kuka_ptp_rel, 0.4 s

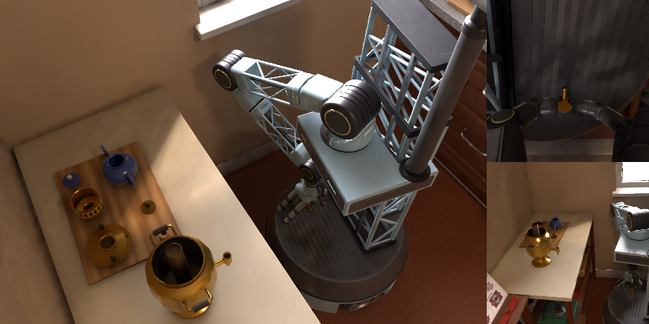R joints 62 100 -2 140 -2 -60 -66, 97 -95 345, -1 1 -100, 100 10 -1, 30, tips 0 -28 158, 30 125 157, 0 25 160, -30 125 157. Torso joints 381. Camera 646 802 2077, -17 -56 -81, -94 34 -4

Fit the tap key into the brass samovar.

PTP_REL {A1 0.05, A2 0.82, A3 -0.19, A4 -0.95, A5 -0.21, A6 0.14, A7 0.12}
GRIP(29.3)
